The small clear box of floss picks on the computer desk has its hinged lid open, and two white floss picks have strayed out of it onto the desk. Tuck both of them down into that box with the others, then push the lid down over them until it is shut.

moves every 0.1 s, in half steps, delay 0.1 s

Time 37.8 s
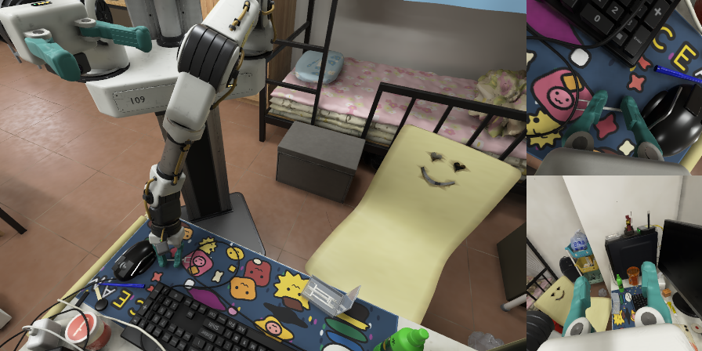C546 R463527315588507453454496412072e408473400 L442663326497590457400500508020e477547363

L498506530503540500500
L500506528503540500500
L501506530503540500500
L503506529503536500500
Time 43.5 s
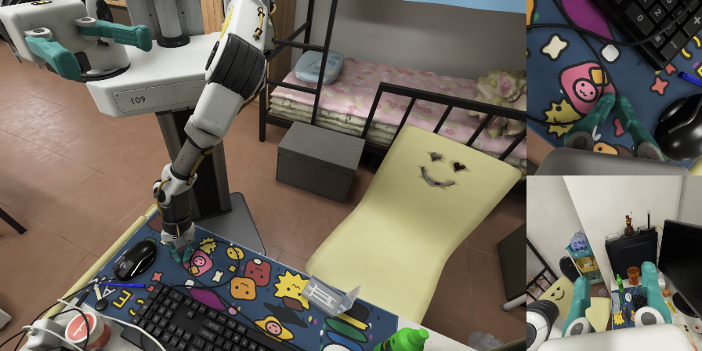C546 R464526316588507453454496412072e408473400 L449664329504591458401499490000e488551362

hold
L507504502
L513506503
L521506504
L524506504
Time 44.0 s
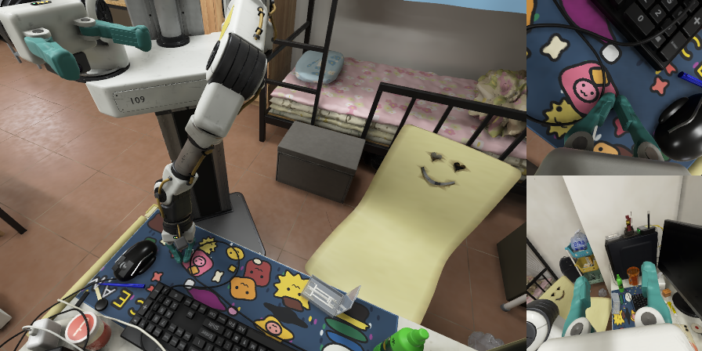C546 R463526316588507453454496412072e408473400 L450664329503590458400499490000e489550362

L524506504
L524506504
R504498502
hold
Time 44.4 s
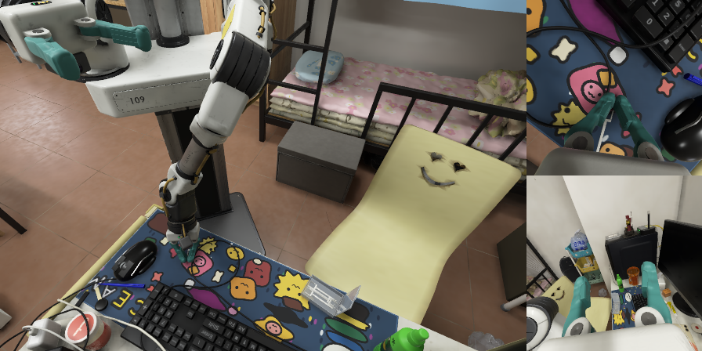C546 R463527316588507453454496412072e408473400 L452664329503590458400499490000e490550362

hold
hold
L506506508
L504506517499502498500
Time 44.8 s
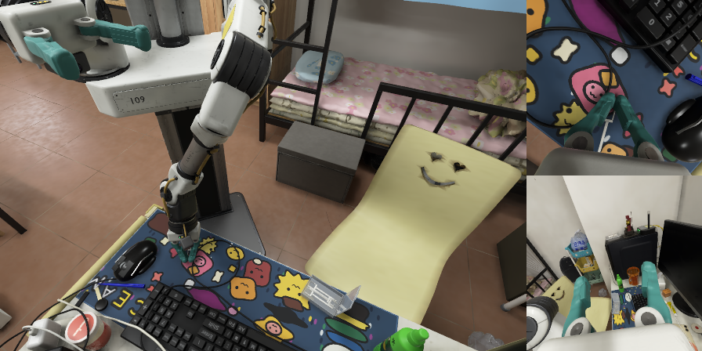C546 R463526316588507453454496412072e408473400 L453664329503591458400499490000e491550362

L500506528500508497500
L496508539502512499500
L492508548503516500500
L492508548501516502500
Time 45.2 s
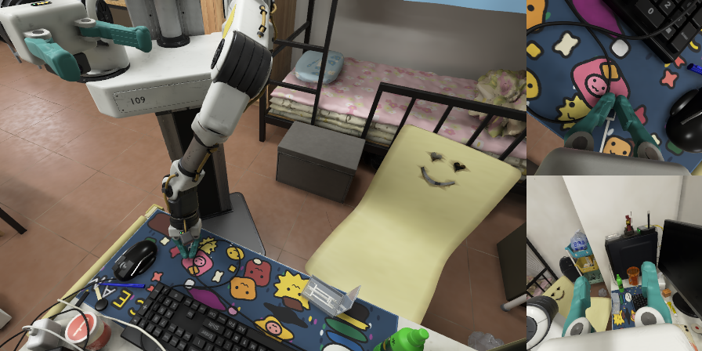C546 R464527315588507453454496412072e408473400 L452664333502590457400500495000e491549362

L492508545503516500500
L493508542503514500500
L495508538503512500500
L495508535503510500500
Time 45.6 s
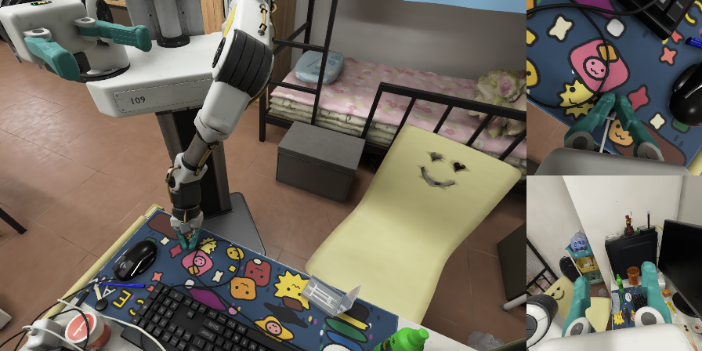C546 R463527315588507453454496412072e408473400 L451664339498590456400500505000e491549362

L498508530e507512502
L499508527503504500500
hold
hold
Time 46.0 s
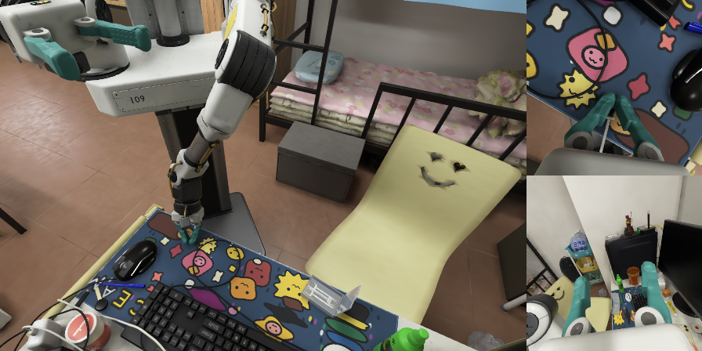C546 R463526315588507453454496412072e408473400 L451664342496590456400500509000e492549362

L500508513
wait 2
L501486507501500502510
L500468510500500500508
L504464533500500500500e492460496
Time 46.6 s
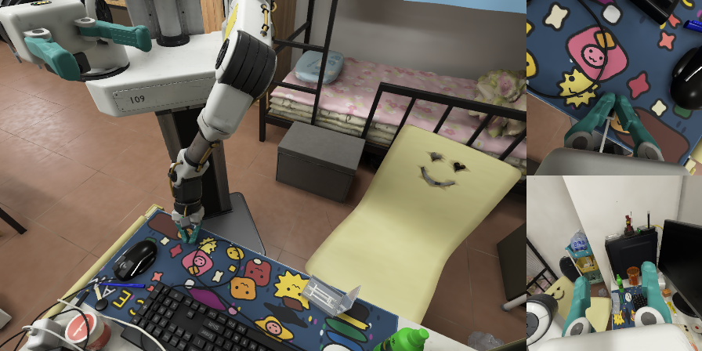C546 R464527315588507453454496412072e408473400 L451663343496590457400500509000e493549362

L504478566506500501500e472464497
L505492583507500499500e458470498
L507498579509500498500e453480499
L506502565507500499500e451486503
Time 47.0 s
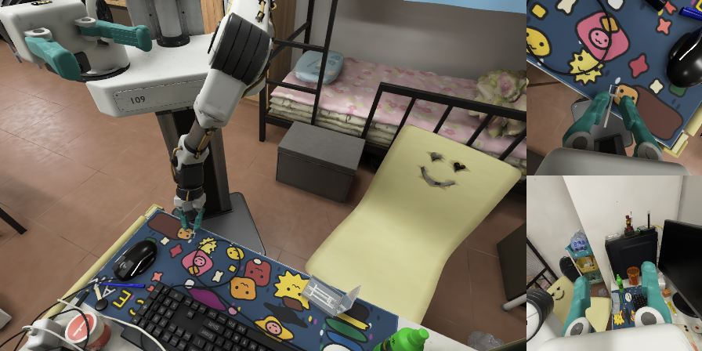C546 R464526315588507453454496412072e408473400 L452659353496591459400499509014e489542362

L505506550e457492504
L503506529503500500500
hold
hold
